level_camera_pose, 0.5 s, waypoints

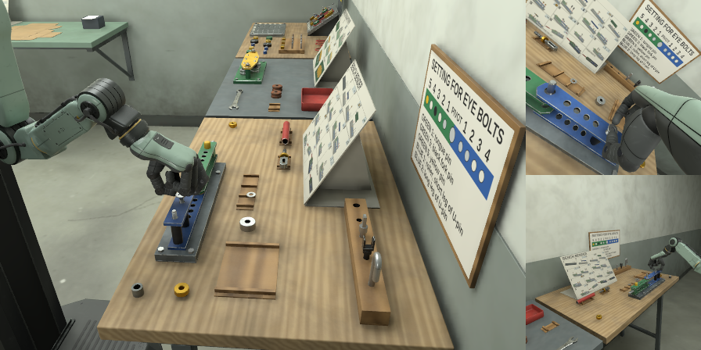R -185 518 795, 3 100 -4, 100 -4 -8, 8, tips 22 36 129, 24 73 131, 8 53 78, -13 50 69. Base. Camera 626, -1 50 86, 100 1 0
R454630449503600496600496492008t500500500i500500500m500500500r500500500 B500500500

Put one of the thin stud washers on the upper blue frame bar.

R454633449503600496600496492000t500503499i500496497r500500501
